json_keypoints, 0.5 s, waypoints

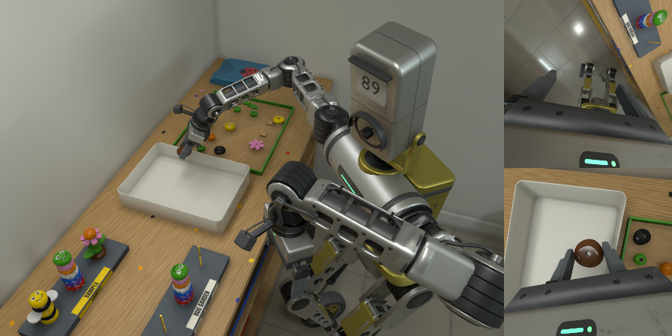R 422 -522 118, 48 -15 -86, -29 -96 0, 52. L 358 186 400, 0 0 -100, 0 -100 0, 110. Base. Camera 563 589 1069, -24 -69 -69, -95 33 1
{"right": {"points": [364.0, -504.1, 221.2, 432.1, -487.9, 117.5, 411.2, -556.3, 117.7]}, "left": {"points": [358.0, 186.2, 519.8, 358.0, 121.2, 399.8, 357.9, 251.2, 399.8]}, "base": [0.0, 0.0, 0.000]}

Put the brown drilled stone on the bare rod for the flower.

{"right": {"points": [395.6, -334.2, 246.6, 448.5, -291.3, 142.9, 460.5, -353.8, 142.6]}, "base": [0.0, -0.1, 0.000]}
